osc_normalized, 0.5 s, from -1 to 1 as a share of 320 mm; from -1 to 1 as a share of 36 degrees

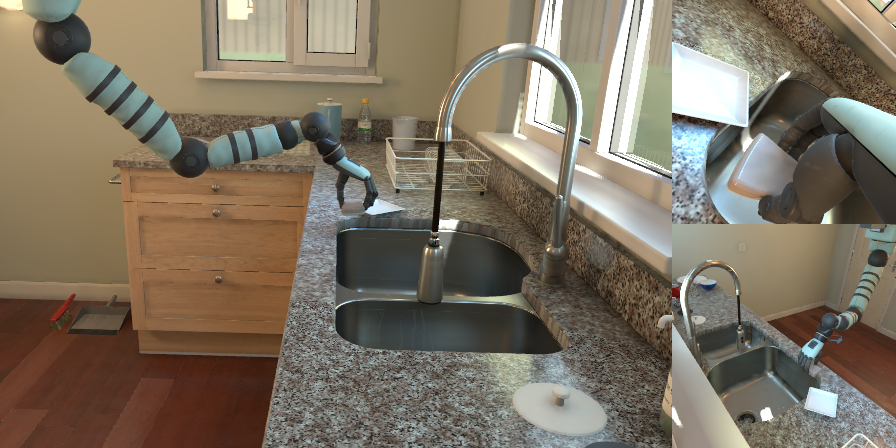R 663 171 975, 0 0 -100, 99 10 0, 46, tips 15 14 125, 23 75 125, 5 75 126, -13 70 122, -33 69 110. Base. Camera 587 -1365 1394, 2 96 -30, 100 -1 3

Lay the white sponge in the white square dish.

[0.000, 0.000, 0.000, 0.000, 0.000, 0.000, 0.36, 0.000, 0.000, 0.000, 0.000, 0.000, 0.000, 0.000, 0.000, 0.000, 0.000, 0.000, 0.000, 0.000, 0.000, 0.000, 0.010, 0.342, 0.004]
